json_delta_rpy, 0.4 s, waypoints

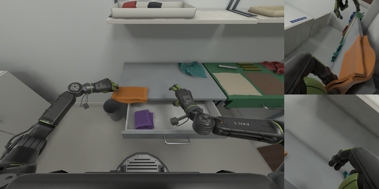R 446 -180 850, 64 12 -76, 75 13 65, 71, tips 15 3 124, 24 90 125, 7 90 125, -10 40 66, -22 39 60. L 538 176 809, 50 -48 -72, 0 83 -55, 2, tips 15 -36 126, 25 -52 126, 7 -55 126, -10 -41 57, -22 -41 52. Base. Head 0 50. Camera 98 0 1279, 64 0 -77, 0 -100 0

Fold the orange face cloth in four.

{"right": {"position": {"x": -0.1, "y": 0.1, "z": 0.0}, "grip": 0.75, "thumb": {"thumb_x": 0.1, "thumb_y": -0.5, "thumb_z": 0.0}, "index": {"index_x": 0.0, "index_y": 0.2, "index_z": 0.0}, "middle": {"middle_x": 0.0, "middle_y": 0.2, "middle_z": 0.0}, "ring": {"ring_x": -0.1, "ring_y": 0.1, "ring_z": -0.5}, "little": {"little_x": 0.2, "little_y": -0.1, "little_z": 0.0}}, "left": {"position": {"x": 0.2, "y": -16.2, "z": 22.6}, "rotation": {"roll": 8.2, "pitch": -0.2, "yaw": 0.0}, "grip": 0.00, "thumb": {"thumb_x": 2.0, "thumb_y": -19.6, "thumb_z": -7.6}, "index": {"index_x": -3.3, "index_y": 10.5, "index_z": -4.1}, "middle": {"middle_x": -1.1, "middle_y": 10.0, "middle_z": -5.3}, "ring": {"ring_x": -1.0, "ring_y": -1.8, "ring_z": -1.2}, "little": {"little_x": 0.0, "little_y": -0.9, "little_z": -0.9}}, "base": {"forward": 0.0, "left": -0.2, "turn_left": 0.0}}
